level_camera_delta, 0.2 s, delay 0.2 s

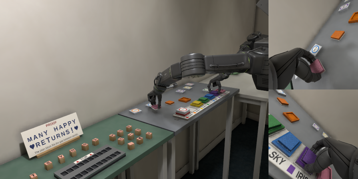R 506 517 1591, 0 100 0, -76 0 65, 41, tips 13 9 105, 20 64 106, 5 63 105, -8 36 47, -18 35 43. L 104 511 1355, 0 100 0, 47 0 -88, 37, tips 12 -14 105, 20 -64 105, 5 -64 105, -8 -33 51, -18 -33 46. Base. Camera 555, -1 29 96, 100 5 0

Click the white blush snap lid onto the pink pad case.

R496482512500500500526t500490500i500515500m500516500r500498505l500498504 L589479557500526500485t501482497i499509499m500509498r500500499l500499498 B500500500
